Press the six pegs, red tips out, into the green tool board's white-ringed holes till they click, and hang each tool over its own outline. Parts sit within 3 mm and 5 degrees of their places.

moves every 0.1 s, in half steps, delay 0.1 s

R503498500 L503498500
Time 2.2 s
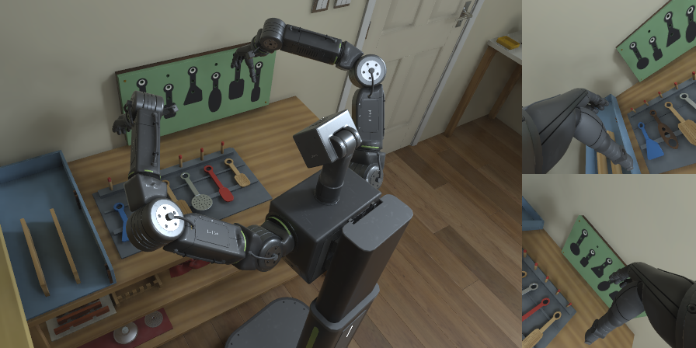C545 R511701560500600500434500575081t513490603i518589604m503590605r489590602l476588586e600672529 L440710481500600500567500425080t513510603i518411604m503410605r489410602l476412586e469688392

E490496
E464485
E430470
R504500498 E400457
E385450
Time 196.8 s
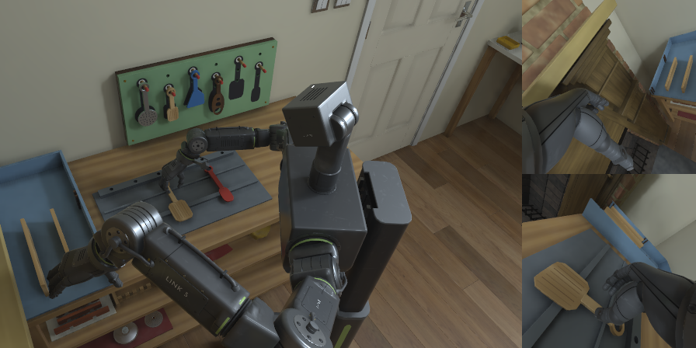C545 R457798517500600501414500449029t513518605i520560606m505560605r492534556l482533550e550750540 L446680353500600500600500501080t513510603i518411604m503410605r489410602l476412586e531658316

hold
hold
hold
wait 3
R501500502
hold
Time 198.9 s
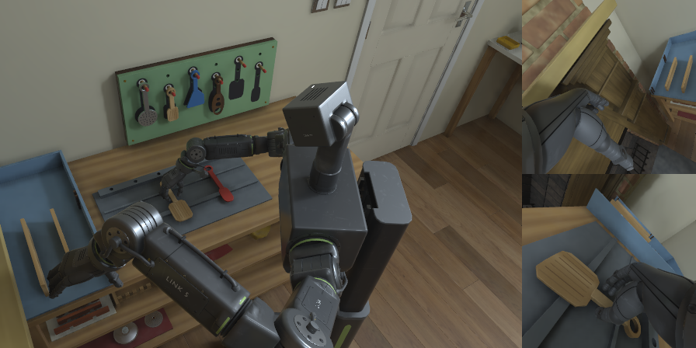C545 R457809517500600500414500448026t513520605i520558606m505559605r492534556l482533550e548754537 L446680353500600500600500501080t513510603i518411604m503410605r489410602l476412586e531658316

R503506500t500505500i500494500m500494500
Rt500505500i500494500m500494500
Rt500505500i500493500m500494500
Rt500502499i499497499m500499499
Rt500507497i499496498m500498498r500500499l501500499
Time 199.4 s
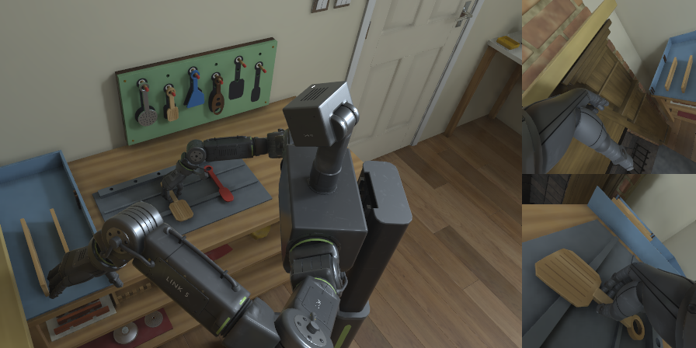C545 R457810517500600500414500449015t513524605i521551607m506552606r492534556l482533550e548755536 L446680353500600500600500501080t513510603i518411604m503410605r489410602l476412586e531658316

Rt501512496i498495497m500496497r500500497l501500498
Rt501514496i499494498m499495498
R502494499i499493498l501500498
R502474499r500500498l501500498
R502448499m500494498r500500498
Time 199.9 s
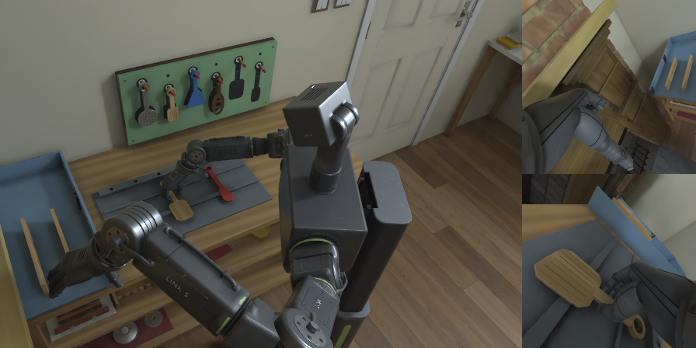C545 R457810517500600500414500448014t512526604i520551606m505552605r492534553l483533548e548755536 L446680353500600500600500501080t513510603i518411604m503410605r489410602l476412586e531658316

R503420500r500500498l500500498
R502404499
R503406500r500500498l500500498
R502420499
R502448499
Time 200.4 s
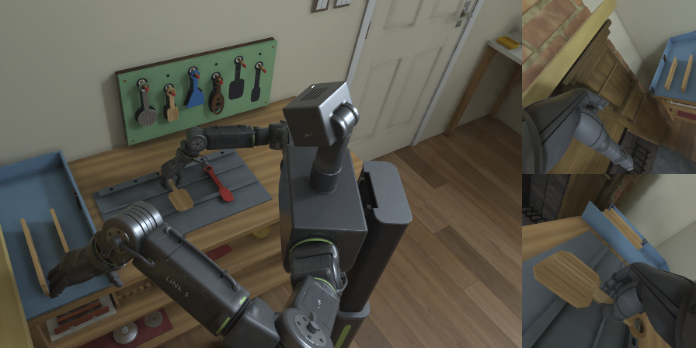C545 R457794517500600500414500449013t512525604i520551606m505552605r492534550l482533545e549749541 L446680353500600500600500501080t513510603i518411604m503410605r489410602l476412586e531658316

Rr500501498l500501499
R502490499
hold
hold
Rt502512497r500501499l500501499
B497498500
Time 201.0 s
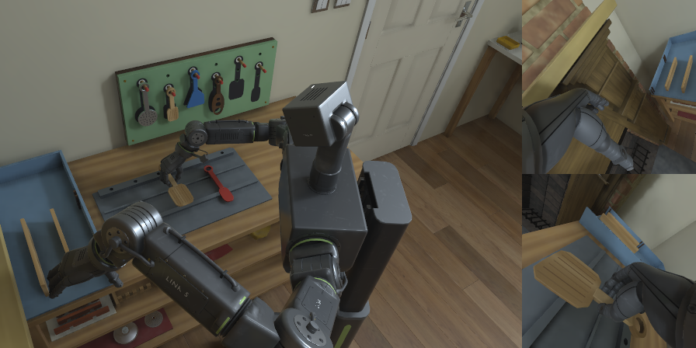C545 R457789517500600500414500448013t512525604i520551606m505552605r492535548l482534544e549747543 L446680353500600500600500501080t513510603i518411604m503410605r489410602l476412586e531658316

B488494500
B476487500
B463480501
B454474501
B448471501
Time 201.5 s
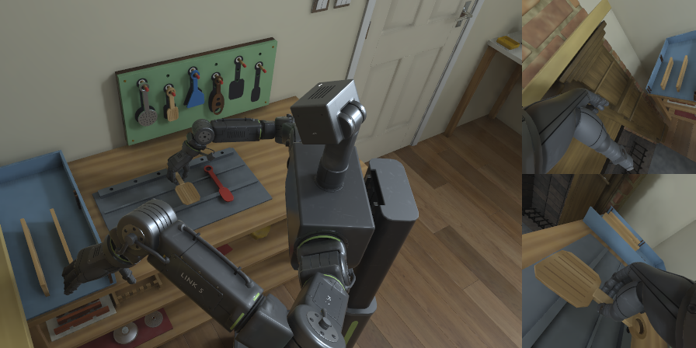C545 R465789521500600500414501448014t513525605i520551606m505551605r492536547l482535543e558746548 L453681357501600501600499501080t513510603i518411604m503410605r489410602l476412586e541658321

B447471500
B448472501
B454475501
B462479501
B473485500
